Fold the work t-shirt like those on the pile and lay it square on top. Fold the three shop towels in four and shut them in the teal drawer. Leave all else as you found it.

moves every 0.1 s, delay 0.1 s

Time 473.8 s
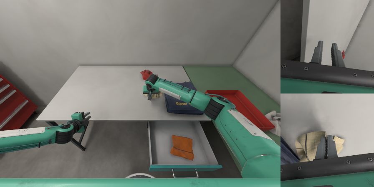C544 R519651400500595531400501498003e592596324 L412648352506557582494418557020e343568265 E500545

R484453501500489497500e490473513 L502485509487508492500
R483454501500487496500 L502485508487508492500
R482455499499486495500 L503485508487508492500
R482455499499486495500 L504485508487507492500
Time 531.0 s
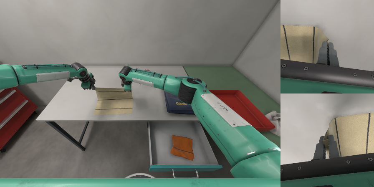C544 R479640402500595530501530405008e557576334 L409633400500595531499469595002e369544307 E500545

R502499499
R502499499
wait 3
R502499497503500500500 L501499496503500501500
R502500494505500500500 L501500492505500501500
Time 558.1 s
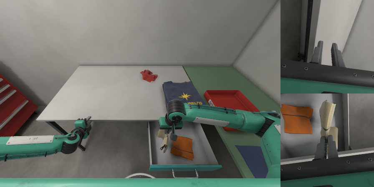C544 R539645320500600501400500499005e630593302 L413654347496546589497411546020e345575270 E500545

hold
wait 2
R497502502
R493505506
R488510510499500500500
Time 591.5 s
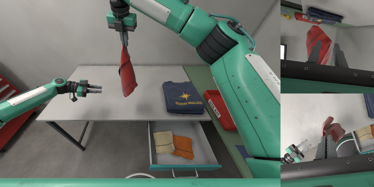C544 R482547386500597524597506475003e560526332 L437612375591534523476500597029e350579278 E500545

hold
hold
hold
hold
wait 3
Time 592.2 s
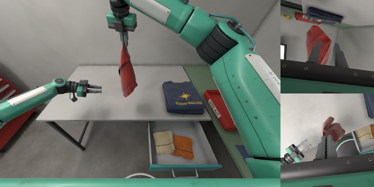C544 R482547386500597524597506475003e560526332 L437612375591534523476500597029e350579278 E500545

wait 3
R502498498500502501500 L502499499
R502498498500505502500 L503499499500501499500
R502498497500508502500 L503499499
R501498497500510502500 L503499500500500499500e503508501
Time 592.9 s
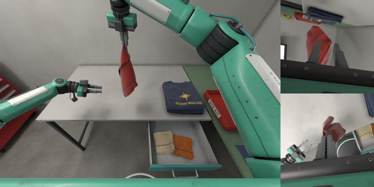C544 R482547385500597524596507472003e560526332 L437612376592533522477500597029e351580279 E500545

R501498497500511503500 L504499500501500498500e504511502
R501498497500513503500e499498499 L505500500501500497500e505512502
R502497497500516504500 L505500501501500497500e505512502
R501496496500517505500 L505500501501500497500e505512502
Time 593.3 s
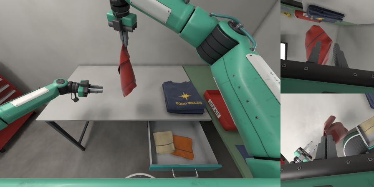C544 R482546385500597524589511456003e560526332 L438613376593530522477500597029e352583279 E500545

R501497496500518505500 L505500501501500497500e505512502
R501497496500518504500e499494498 L505499501501500497500e506512503
R501497496500518504500e501489496 L506500501501500497500e506513503
R502497496500518505500e501492497 L505500501501500497500e506513503
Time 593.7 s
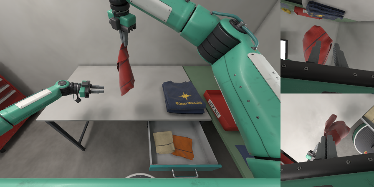C544 R482546384500597524574516435003e560525331 L440613377594526522477500597029e353588279 E500545

R502497496500518505500e499498499 L505500501501500497500e506513502
R501497497500518505500e498499500 L506500501500500497500e507513502
R500498496500518504500 L506500501500500497500e507513502
R501498496500518504500 L505500501501500497500e507513502
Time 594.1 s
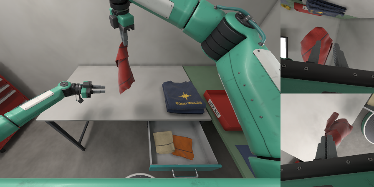C544 R482545383499597524552521417003e561522331 L442614378595521522477500597029e355593279 E500545

R501497496500517504500 L505500501501500497500e507513502
R502497496500517505500 L505500501501500497500e508513502
R502498496500518505500 L505499501501500497500e508513502
R502498497500518505500 L506500501501500497500e508513501
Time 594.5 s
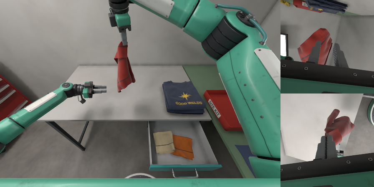C544 R482544382500597524528523407002e562521330 L444614379596517523477500597029e358598279 E500545

R501497497500518504500 L505500501501499497500e509514501
R501497497500518504500 L505500501501500497500e509514501
R501497496500518504500 L505500500501500497500e509513502
R502498496500518505500 L505500501501500497500e509513502
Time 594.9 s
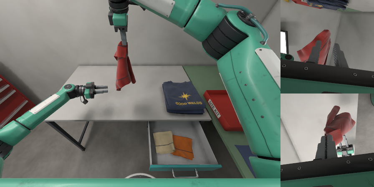C544 R482543381500597524500524403002e561521330 L446615380597512523477500597029e361603279 E500545

R502497497500518505500 L506499501501500497500e510513502
R501498497500518504500 L506499501500500497500e510513502
R501497497500517504500 L505500501500500497500
R501498496501518505500 L504501501501500497500
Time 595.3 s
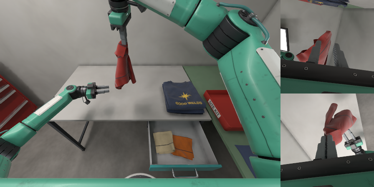C544 R482543380500597524473523407002e561520330 L448615380597507523477500597029e364608279 E500545

R501497497501518505500 L505500501501500497500
R502498497500518505500 L506499500501500497500e511512502
R502497497500518505500 L505499500501500497500e512514501
R501498496500518504500 L505500501501500497500e512513502
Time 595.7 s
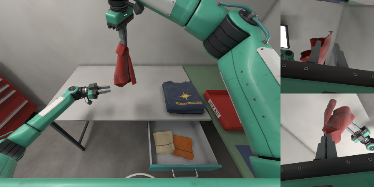C544 R482542380500597525448521417002e562520330 L449615381597503523477500597029e367612280 E500545

R501497496500517504500e498493497 L505500501501500497500e510510503
R501497497500517505500e501487495 L505500501501500497500
R502497497500518505500 L505500500501500497500
R502498497500518505500 L505499501501500497500
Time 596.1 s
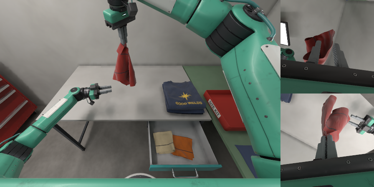C544 R482541379500597524427517434002e563517329 L451616382597498523477500597029e371616280 E500545

R502498497500518505500 L506500501501500497500
R501498498500518504500 L505500501501500497500e512511502
R501498497500518504500 L505500501500500497500e514513501
R501497496500517504500 L505500501500500497500e514512502
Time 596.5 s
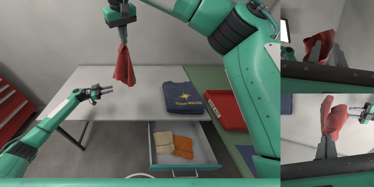C544 R482541378500597524411511456002e563516328 L453616383597493523477500597029e374620280 E500545

R502497497500516504500 L505500500501500498500
R502498498500515504500 L505500500501500498500
R501499498500513504500 L504500501501500498500
R501499497500511503500 L503500501500500498500
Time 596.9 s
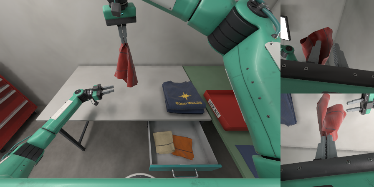C544 R482540377501597524402506479002e562516328 L455617384597489522477500597029e378623280 E500545

R501498498500508502500 L503499500
R501498498500507502500 L502498499501500499500
Re500498499
R502499498
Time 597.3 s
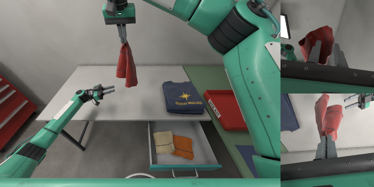C544 R482540377500597524400502493002e562516328 L455617384597487522478500597029e380625281 E500545

hold
hold
hold
L501499499
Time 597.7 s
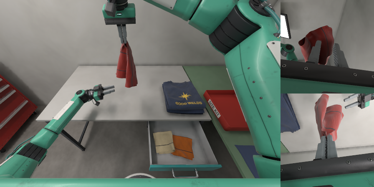C544 R482540377500597524400502494002e563515328 L455617384597486522478499597029e380625281 E500545

hold
hold
hold
hold
